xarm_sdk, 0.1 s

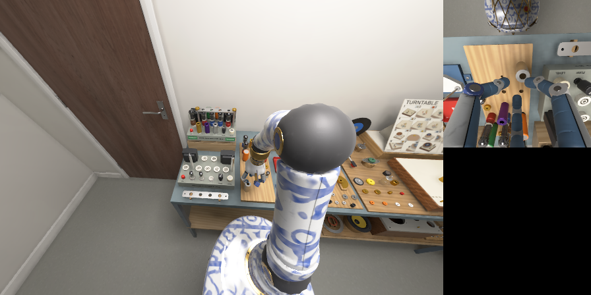R 394 31 976, 0 0 -100, 53 85 0, 31, tips 0 -23 147, 20 12 147, -20 11 146. Base. Head 3 48. Camera 18 155 1613, 67 4 -74, 5 -100 0
arm.set_servo_cartesian([394.2, 30.7, 976.4, 179.8, -0.1, 147.9])
arm.set_gripper_position(183)
arm.move_thumb(0.0, -23.4, 146.7)
arm.move_index(20.1, 11.9, 146.5)
arm.move_middle(-20.2, 11.4, 146.3)
base.move(0.0, 0.0, 0.0)
head.move(3.1, 48.0)

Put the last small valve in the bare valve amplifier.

arm.set_servo_cartesian([425.8, -15.6, 970.2, 180.2, 0.2, 144.9])
arm.set_gripper_position(184)
arm.move_index(20.2, 12.0, 146.5)
arm.move_middle(-20.3, 11.4, 146.3)
base.move(0.0, -0.1, 0.0)
